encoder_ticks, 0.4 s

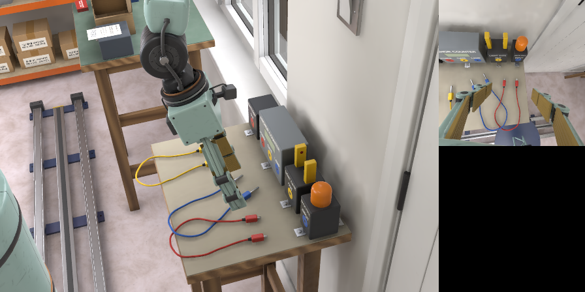R joints 72 49 143 27 -29 2, 129 -540 954, -14 -29 -95, -98 18 8, 116. Torso joints 327. Camera -681 -358 1758, 75 -15 -65, -25 -97 -7
2865,2611,3675,2355,1716,2076,116,327

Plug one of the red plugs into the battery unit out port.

2876,2713,3665,2202,1598,2202,47,327
